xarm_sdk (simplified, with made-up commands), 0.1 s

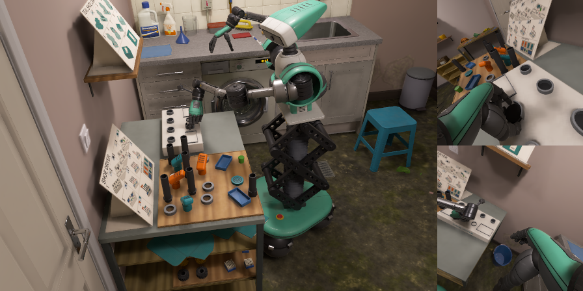R 340 -346 360, 1 20 -98, 100 0 1, 96, tips 15 -12 123, 21 106 124, 4 106 125, -13 107 122, -28 104 102. L 560 -32 77, 26 0 -97, -6 -100 -2, 27, tips 16 -16 124, 15 -73 126, 6 -44 68, -10 -41 61, -21 -40 55. Base. Camera 503 1637 1118, -4 -81 -58, -99 9 -6
right.set_servo_cartesian([340.4, -346.3, 359.9, 179.6, -11.5, 90.2])
right.set_gripper_position(850)
right.move_thumb(14.9, -12.0, 123.1)
right.move_index(21.1, 105.7, 124.2)
right.move_middle(3.9, 106.3, 125.3)
right.move_ring(-12.5, 106.7, 121.6)
right.move_little(-28.2, 104.4, 102.2)
left.set_servo_cartesian([559.6, -31.9, 77.0, -179.1, -15.2, -3.9])
left.set_gripper_position(243)
left.move_thumb(15.6, -16.1, 124.3)
left.move_index(14.8, -73.5, 125.6)
left.move_middle(6.4, -43.6, 68.3)
left.move_ring(-9.5, -40.8, 60.8)
left.move_little(-21.3, -40.2, 54.8)
base.move(0.0, 0.0, 0.0)

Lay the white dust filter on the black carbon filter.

right.set_servo_cartesian([340.2, -346.1, 360.0, 179.6, -11.4, 90.2])
left.set_servo_cartesian([561.1, -32.1, 99.6, -179.1, -15.2, -5.4])
left.set_gripper_position(291)
left.move_thumb(15.6, -15.1, 124.3)
left.move_index(14.8, -76.5, 125.6)
left.move_middle(6.3, -43.6, 72.3)
left.move_ring(-9.5, -39.8, 63.8)
left.move_little(-21.3, -40.2, 56.8)
base.move(0.2, 0.0, 0.0)
